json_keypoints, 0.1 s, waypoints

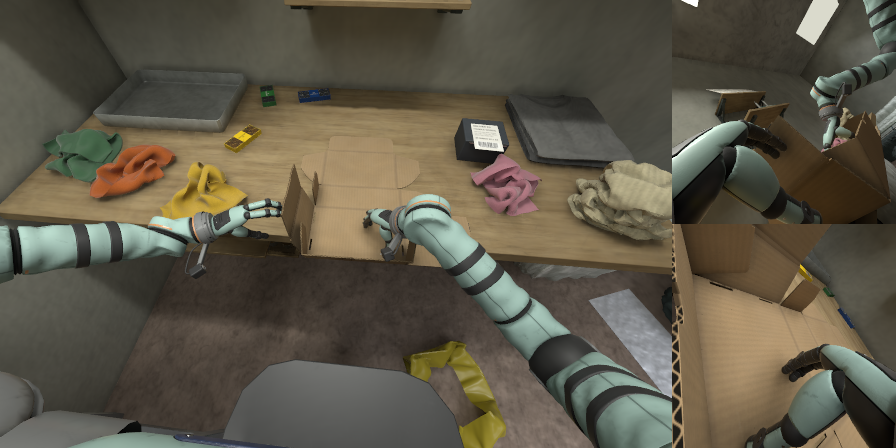R 476 -52 815, 0 -1 -100, 81 59 0, 74, tips 13 -4 104, 18 83 105, 3 83 105. L 434 183 897, 32 -73 -60, -24 55 -80, 70, tips 13 2 105, 18 -80 106, 3 -81 105. Base. Head 6 49. Camera 120 9 1374, 56 6 -82, 10 -100 -1
{"right": {"points": [475.6, -51.3, 934.8, 437.7, -79.5, 815.0, 513.7, -24.4, 814.7], "thumb": [13.0, -3.8, 104.0], "index": [17.9, 82.7, 105.1], "middle": [3.3, 82.8, 105.1]}, "left": {"points": [395.4, 271.2, 969.5, 422.6, 207.9, 861.3, 444.6, 158.3, 933.5], "thumb": [12.8, 2.2, 104.9], "index": [17.6, -80.3, 105.6], "middle": [3.3, -81.1, 105.5]}, "base": [0.0, 0.0, 0.000], "head": [0.099, 0.861]}

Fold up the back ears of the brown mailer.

{"right": {"points": [477.8, -49.9, 925.0, 437.0, -80.8, 806.3, 514.5, -24.8, 803.7], "thumb": [12.7, -4.1, 104.5], "index": [17.9, 83.3, 105.2], "middle": [4.3, 87.8, 106.1]}, "left": {"points": [400.6, 224.9, 975.3, 426.2, 160.4, 867.5, 446.9, 110.6, 940.1], "thumb": [12.5, 2.9, 104.8], "index": [18.0, -80.9, 105.5], "middle": [3.3, -80.6, 105.5]}, "base": [-0.5, 0.0, 0.000], "head": [0.114, 0.844]}
